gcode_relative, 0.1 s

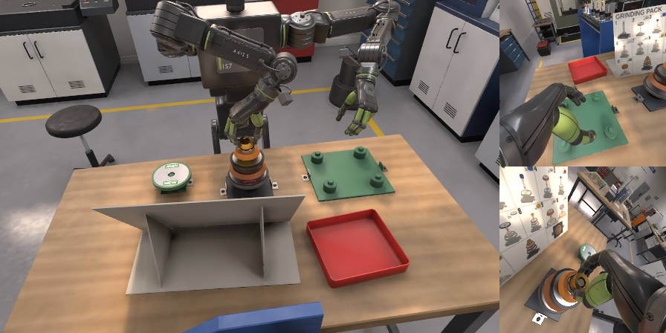R 448 -18 193, -1 0 -100, 3 -100 0, 30, tips 19 24 124, 23 68 124, 6 69 124, -10 40 62, -21 39 55. L 372 296 160, 4 -47 -88, -100 -10 1, 62, tips 15 -8 125, 24 -85 125, 6 -85 125, -10 -40 66, -21 -39 60. Base. Camera 1166 -71 723, -75 6 -66, 12 99 -4

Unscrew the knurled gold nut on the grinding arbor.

T1 G91 G1 X-0.3 Y0.3 Z0.4 A0.1 B0.0 C12.1 S15.3
T1 M100 (thumb) -1.7 -7.0 4.1
T1 M100 (index) -0.3 4.2 1.2
T1 M100 (middle) 0.1 3.9 2.0
T1 M100 (ring) 0.1 -0.2 -2.6
T1 M100 (little) 0.3 -1.0 -0.8
